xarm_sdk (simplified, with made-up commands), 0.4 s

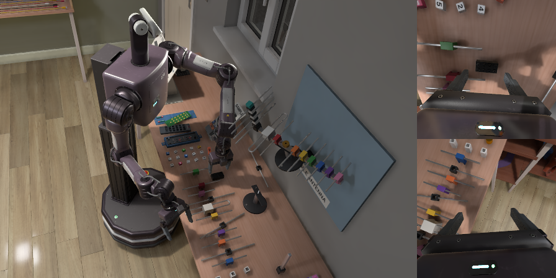R 437 -402 108, 45 -18 -88, -39 -92 0, 110. L 468 -3 72, 0 0 -100, 75 66 0, 82. Base. Camera 706 -1079 1448, -19 66 -73, 93 37 9
right.set_servo_cartesian([436.6, -401.6, 107.6, -179.7, -28.8, -23.1])
right.set_gripper_position(850)
left.set_servo_cartesian([468.2, -3.4, 72.0, -180.0, -0.2, 131.7])
left.set_gripper_position(636)
base.move(0.0, 0.0, 0.0)

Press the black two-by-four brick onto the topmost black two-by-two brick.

right.set_servo_cartesian([436.5, -400.4, 108.2, -179.8, -28.9, -23.0])
left.set_servo_cartesian([468.8, -2.6, 65.7, -179.9, -0.1, 131.6])
base.move(0.0, 0.1, 0.0)
